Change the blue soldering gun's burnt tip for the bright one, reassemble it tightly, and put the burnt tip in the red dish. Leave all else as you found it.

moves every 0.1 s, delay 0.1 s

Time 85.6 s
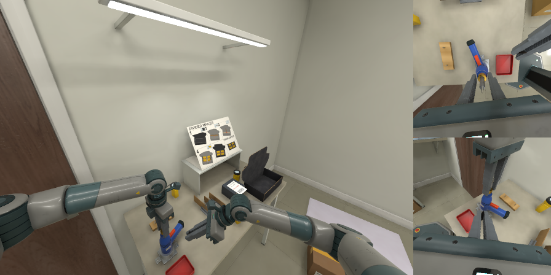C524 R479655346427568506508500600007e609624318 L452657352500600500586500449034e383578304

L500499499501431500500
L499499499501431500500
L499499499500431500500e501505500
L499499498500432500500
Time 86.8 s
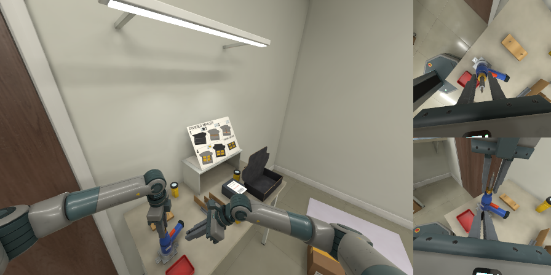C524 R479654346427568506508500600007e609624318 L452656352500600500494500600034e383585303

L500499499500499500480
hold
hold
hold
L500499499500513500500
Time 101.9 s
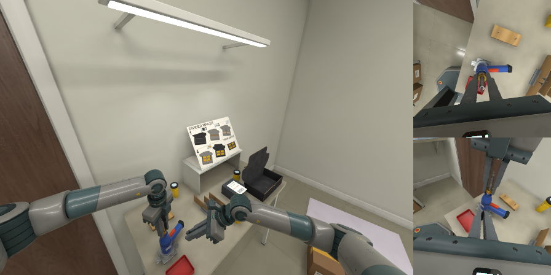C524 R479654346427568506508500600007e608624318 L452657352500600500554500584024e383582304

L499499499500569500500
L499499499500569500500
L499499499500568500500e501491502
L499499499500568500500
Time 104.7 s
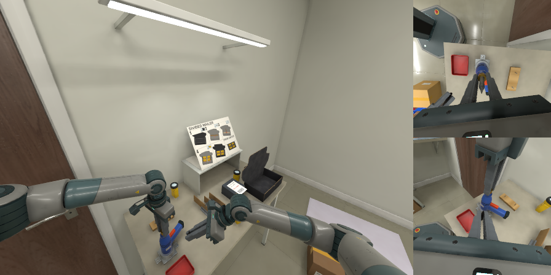C524 R479655346427568506508500600007e609624318 L452657352500600500418500558024e383570305

L499499499
hold
L499498500500496500500
L499499499500477500500
L500499499500455500500
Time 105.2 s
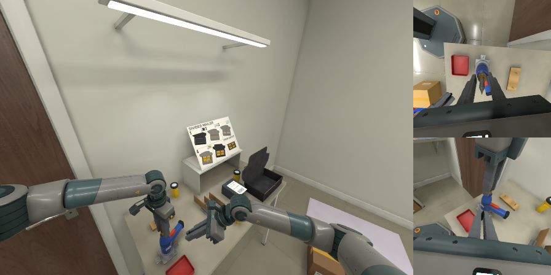C524 R479655346427568506508500600007e609624318 L452657352500600500418501557034e383571305

L500499499500440500500
L500499499500434500500
L499499499500432500500
L499499498500432500500
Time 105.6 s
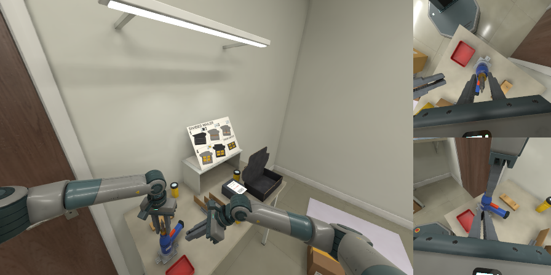C524 R479655346427568506508500600007e609624318 L452657352500600500401500489034e383572305

L499499498500432500500e500502500
L500499498500432500500
L500499499500432500500
L500499499500432500500
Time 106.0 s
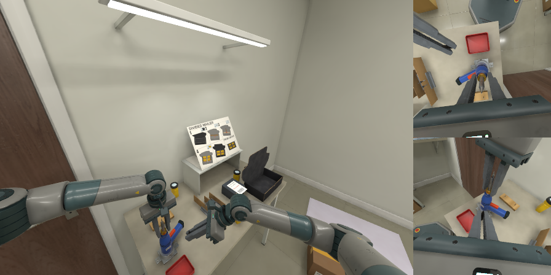C524 R479654346427568506508500600007e609624318 L452657352500600500433500426034e383573305

L499499499500432500500
L499500499500432500500
L500499499500433500500
L500499499500433500500
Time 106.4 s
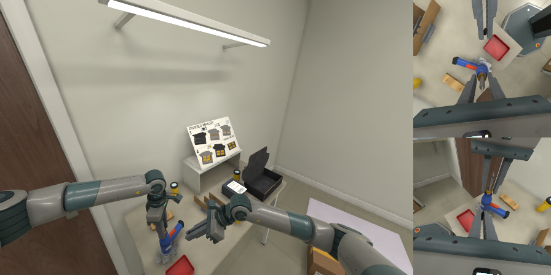C524 R479654346427568506508500600007e609624318 L452657352500600500519500402034e383575305

L500499499500432500500
L499499499500432500500
L499499498500432500500e501504500
L499500498500432501500
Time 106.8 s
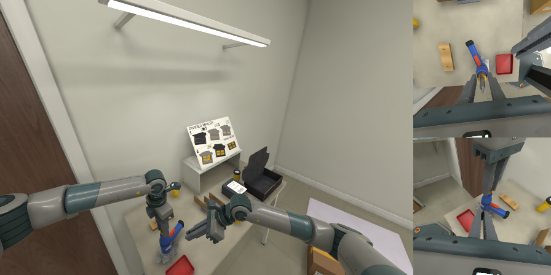C524 R479654346427568506508500600007e609624318 L452657352500600500585500447034e383577304

L500500498500432501500
L500500499501432500500
L500499499501432500500
L499498499500436500500
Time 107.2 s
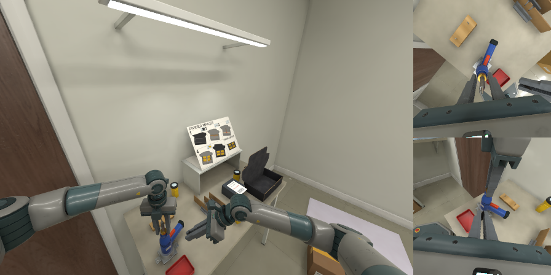C524 R479654346427568506508500600007e608624318 L452657352500600500597500526034e383580304

L499499498500455500500
L500499499500477500500
L500499499
L500499499500499500480
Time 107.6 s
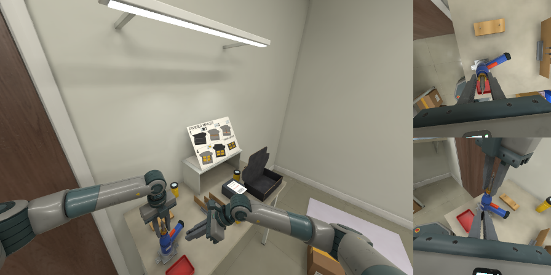C524 R479654346427568506508500600007e609624318 L452657352500600500573500568034e383581303

hold
hold
hold
L499499499500503500500
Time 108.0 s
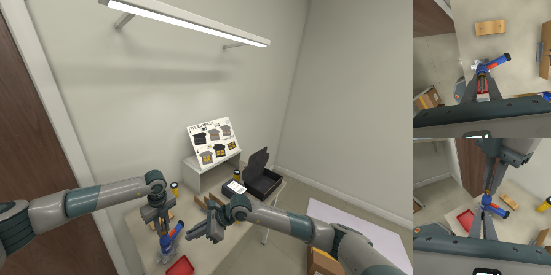C524 R479654346427568506508500600007e609624318 L452657352500600500573500569024e383581303

L500499499500521500500
L500499499500542500500
L500499499500557500500
L499499499500562500500
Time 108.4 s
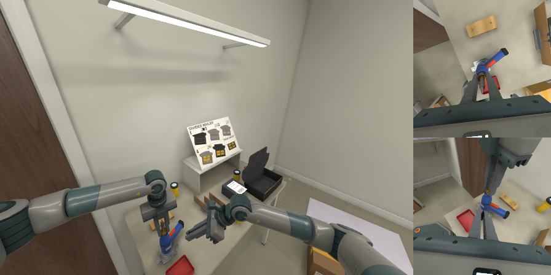C524 R479654346427568506508500600007e609624318 L452657352500600500594500535024e383580304

L499499499500563500500e501491502
L499499499500563500500
L499499499500564500500
L499499499500564500500
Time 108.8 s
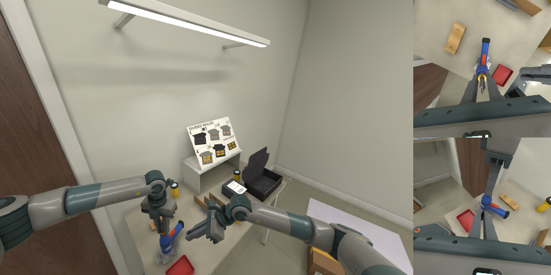C524 R479655346427568506508500600007e608624318 L452657352500600500592500460024e383577304

L500499499500564500500
L500499499500564500500
L500499499500564500500
L500500499500564500500
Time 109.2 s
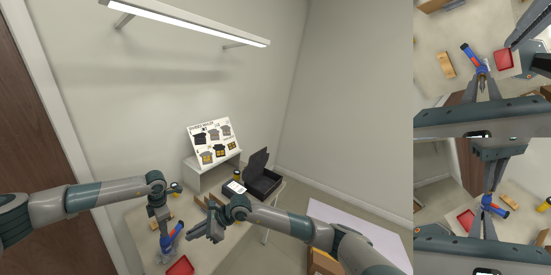C524 R479655346427568506508500600007e609624318 L452657352500600500538500407024e383576305

L499500499500564500500
L499500499500564500500e502494502
L499500499500563500500
L499500499500563500500
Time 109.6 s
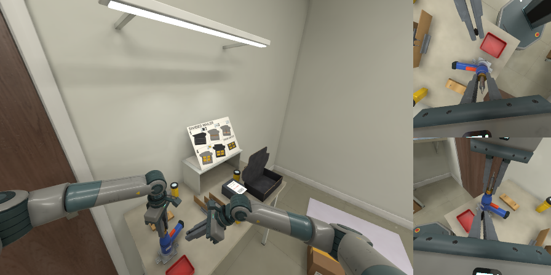C524 R479655346427568506508500600007e608624318 L452657352500600500463500407024e383574305

L500500499500564500500
L500500499500562500500
L500500499500550500500
L500500499500536500500
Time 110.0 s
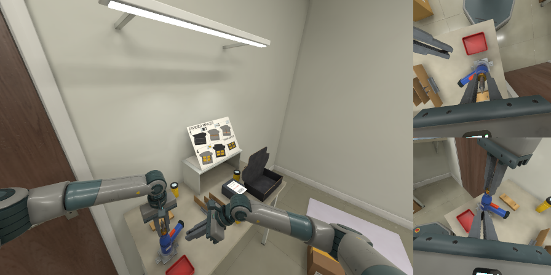C524 R479655346427568506508500600007e609624318 L452657352500600500411500455024e383573305

L499500499500526500500
L499500499500523500500
L499500499500522500500
L500500499500522500500
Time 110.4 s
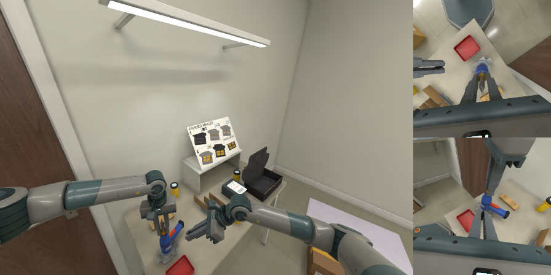C524 R479655346427568506508500600007e608624318 L452657352500600500402500480024e383572305

L500500499500521500500
L500500499500521500500
L500500498500517500500
L500499498500513500500
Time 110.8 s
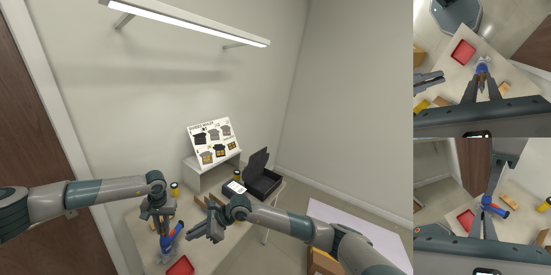C524 R479655346427568506508500600007e609624318 L452657352500600500400500507024e384572305

L500499498500509500500
L499499499500508500500
L500499499500508500500
L500499499500508500500
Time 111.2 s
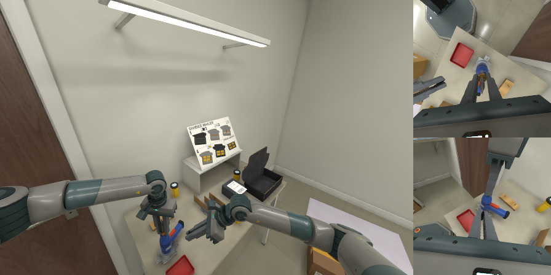C524 R479655346427568506508500600007e609624318 L452657352500600500402500518024e384572305

L500499499500512500500
L500499499500517500500
L500499498500521500500
L499499498500521500500
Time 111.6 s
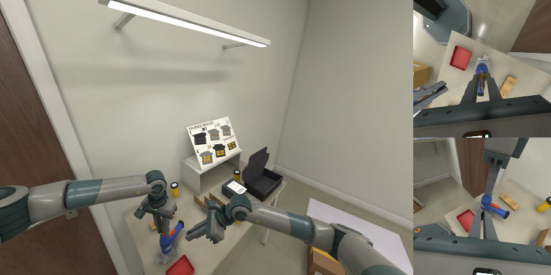C524 R479655346427568506508500600007e609624318 L452657352500600500406500534024e384572305

L499499498500517500500
L500499499500497500500
hold
L500499499
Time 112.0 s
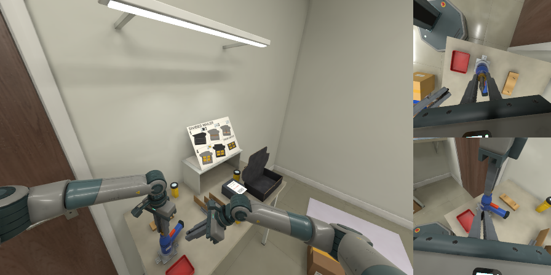C524 R479655346427568506508500600007e609624318 L452657352500600500408500540024e384572305

hold
hold
L500499498500499500510
hold
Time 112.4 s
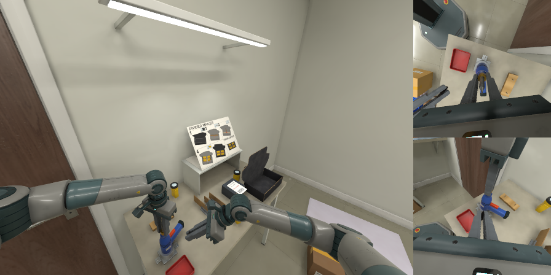C524 R479655346427568506508500600007e609624318 L452657352500600500408500538024e384572305

hold
L499499499
R499500498 L499498499500500500503
R496507494500501497500 L499489499
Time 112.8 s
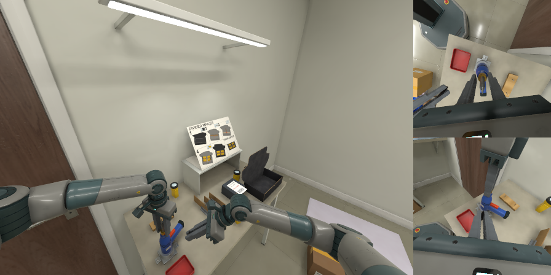C524 R479655346427568506508500600007e609624318 L452657352500600499407500538037e384572305

R492516488499502493500 L499478499500500500507
R487528481499504488500 L499462499
R483537475498505484500 L499451498501500499507
R482540473498505482500 L497443497502500498500
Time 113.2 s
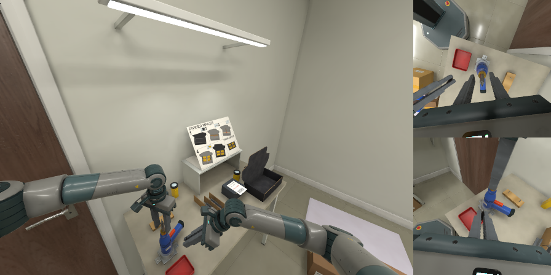C524 R475663341435576507511500599007e600629319 L452646352500600500407500538051e383565305

R483537474499505483500 L495444494504500496504
R487528481499504487500 L490457491507500491500
R492518487500503492500 L485473486511500486503
R496510492500502495500 L481484484513500483500
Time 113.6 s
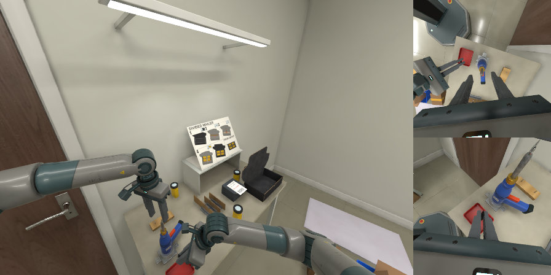C524 R470674334449585509516500599007e587635320 L449631350509599508408505538058e372559298

R497506494500501497500 L481488483514500482503
L481488483515500482500e448516444
L482488483515500482504
L482486483515500482500
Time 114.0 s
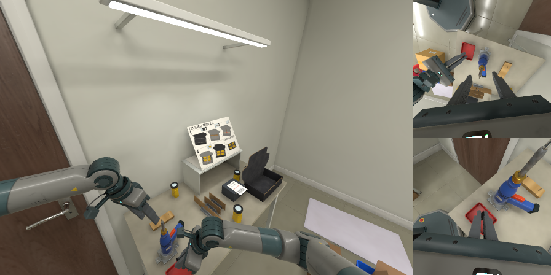C524 R470676333451587509517500598007e586637321 L444627345527594523410517540065e358563284

L482486482514500482503
L482486483514500482500
L482487484513500483500
L484488486512500486500
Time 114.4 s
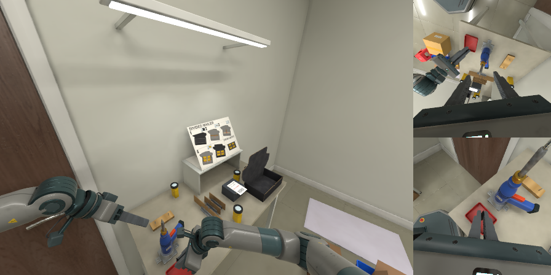C524 R470676333451587509517500599007e586637321 L436623339548578539415530544068e341571256

L487489488510500488500
L493493492507500492500
L496496495504500495503
L499497497
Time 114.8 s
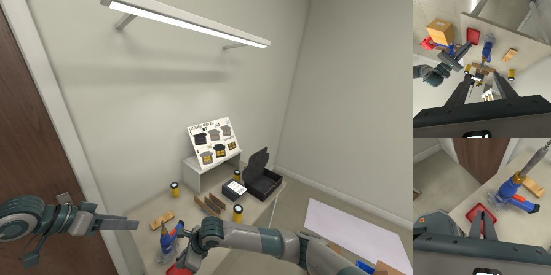C524 R470676333451587509517500599007e586637321 L432620336556568546419535547071e337574243

L500498498501500499500
hold
hold
hold
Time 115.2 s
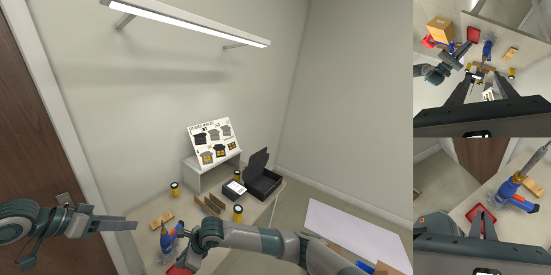C524 R470676333451587509517500599007e586637321 L432620336557567547419535548071e336574242

hold
hold
hold
hold
R502499500 L503499499
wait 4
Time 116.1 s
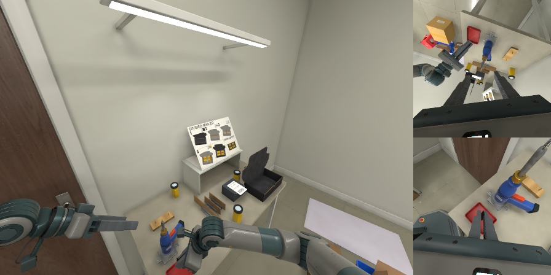C524 R470676333451587509517500599007e586636321 L432620336557567547419535548071e336574242

R502510499
R503520499
R503528499
R502528500
R502525499
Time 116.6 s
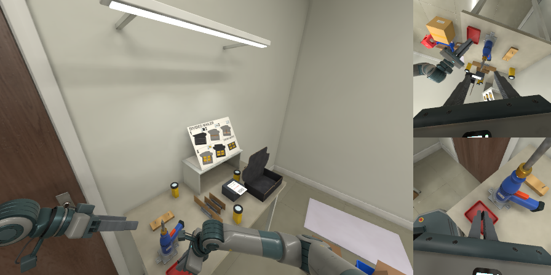C524 R471683333451587509517500599007e587639318 L432620336557567547419535548071e336574242

R501520500500500500511
R501512500
hold
R501501499
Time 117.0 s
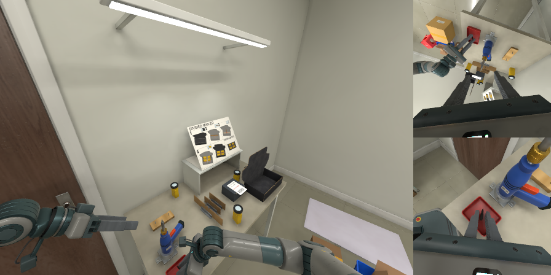C524 R471690333451587509517500599018e587641316 L432620336557567547419535548071e336574242

hold
hold
R500488499
R501476499500500501510
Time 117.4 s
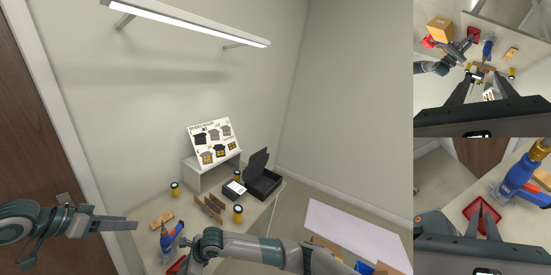C524 R471689333451587509517500599018e587641316 L432620336557567547419535548071e336574242

R506460499501500504500
R512451498501500507516
R522448496502500513500
R529450495503500518511e559479485
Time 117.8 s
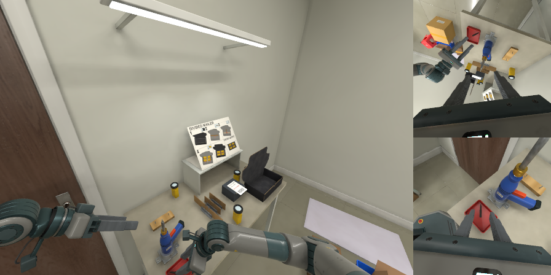C524 R473676333446584510517500598044e591638317 L433620336557567547419535548071e337574242

R531457494503500520500
R529463494503499519505 L502499500500500500500
R522471495502499515500 L501499500
R515480497502499510500
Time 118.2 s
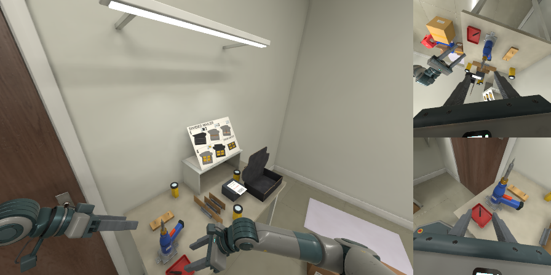C524 R483660331428569512517500599060e614629309 L432619336557567547419535548071e336574242

R508488498501500506500
hold
hold
hold
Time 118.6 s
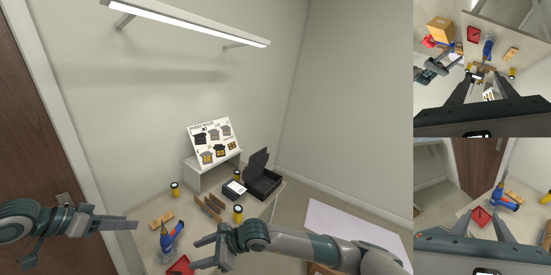C524 R486658331425565513517500599060e619627307 L432619336557567547419535548071e336574242

hold
hold
hold
hold
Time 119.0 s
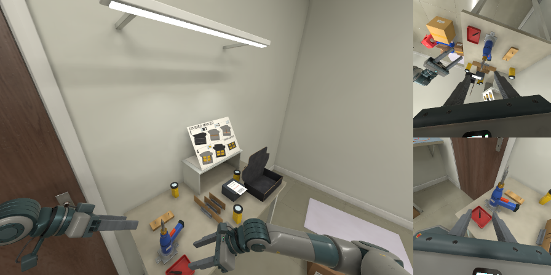C524 R486658331425565513517500599060e619627307 L432619336557567547419535548071e336574242

hold
hold
hold
hold
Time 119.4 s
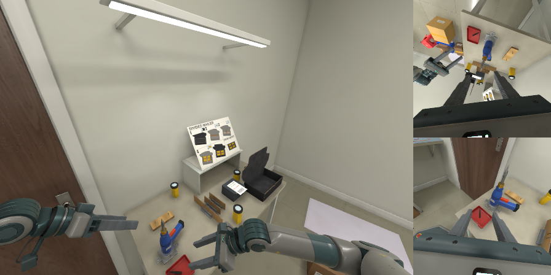C524 R486658331425565513517500599060e619627307 L432619336557567547419535548071e336574242

done
